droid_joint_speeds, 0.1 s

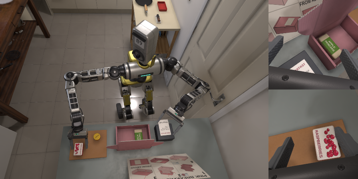R joints 65 95 -66 101 -104 46 24, 478 -534 945, 70 -12 -71, -18 -98 -1, 80. L joints 83 37 -60 106 80 -65 14, 510 22 1071, 47 -65 -61, -81 -59 0, 110. Torso joints 333. Base. Camera 724 -302 2018, -47 18 -86, 24 97 6

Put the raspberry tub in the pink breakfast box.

[-0.12, -0.14, -0.11, -0.35, 0.10, -0.27, -0.24, 0.28, 0.00, 0.00, 0.00, 0.01, 0.00, 0.00, 0.01, 0.00, 0.000, 0.000, 0.000, 0.00]
